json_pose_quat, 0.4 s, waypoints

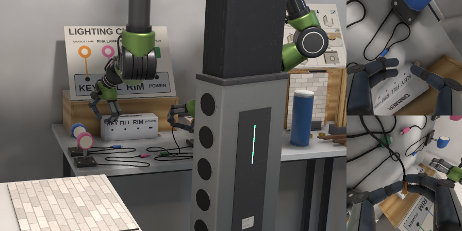R 300 -73 100, 68 45 -57, 15 68 72, 4, tips 0 -10 126, 12 10 130, -12 12 130. L 482 101 93, 10 1 -99, 94 34 10, 21, tips 0 20 130, 12 -18 130, -12 -18 130. Base. Camera -1281 1110 644, 78 -58 -25, -59 -81 4
{"right": {"position": [0.300, -0.073, 0.100], "rotation": [0.313, 0.210, 0.862, 0.339], "gripper": 0.004, "thumb": [0.000, -0.010, 0.126], "index": [0.012, 0.010, 0.130], "middle": [-0.012, 0.012, 0.130]}, "left": {"position": [0.482, 0.101, 0.093], "rotation": [0.039, 0.574, 0.817, 0.035], "gripper": 0.021, "thumb": [0.000, 0.020, 0.130], "index": [0.012, -0.018, 0.130], "middle": [-0.012, -0.018, 0.130]}, "base": [0.000, 0.000, 0.000]}

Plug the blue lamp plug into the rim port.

{"right": {"gripper": 0.000, "thumb": [0.000, 0.005, 0.116], "index": [0.012, -0.003, 0.122], "middle": [-0.012, -0.002, 0.122]}, "left": {"position": [0.440, 0.089, 0.056], "rotation": [0.004, 0.770, 0.638, 0.006], "thumb": [0.000, 0.020, 0.129], "index": [0.012, -0.019, 0.130], "middle": [-0.012, -0.019, 0.130]}}
